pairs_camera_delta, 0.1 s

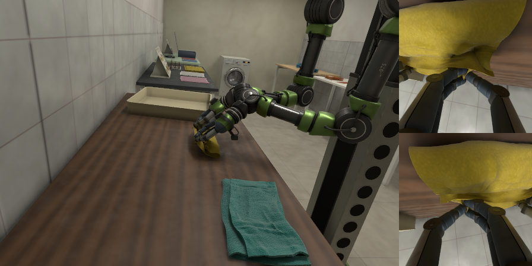R -7 -37 1080, -76 65 -2, 29 31 -91, 0, tips 0 -7 146, 12 6 147, -12 6 148. L 0 19 942, -79 48 38, -17 43 -89, 0, tips 0 8 145, 12 -4 147, -12 -5 147. Base. Camera 1249, 10 -92 -37

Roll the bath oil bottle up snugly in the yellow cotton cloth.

R: position x=+8 y=+0 z=+0 rotation rx=-0.3 ry=+0.6 rz=-1.5 thumb thumb_x=+0 thumb_y=+13 thumb_z=-6 index index_x=+0 index_y=-10 index_z=-5 middle middle_x=+0 middle_y=-12 middle_z=-5 | L: position x=+8 y=+0 z=+0 rotation rx=+0.2 ry=+0.5 rz=-1.1 thumb thumb_x=+0 thumb_y=-12 thumb_z=-5 index index_x=+0 index_y=+10 index_z=-5 middle middle_x=+0 middle_y=+10 middle_z=-4 | base forward=+0 left=+0 turn_left=+0.0
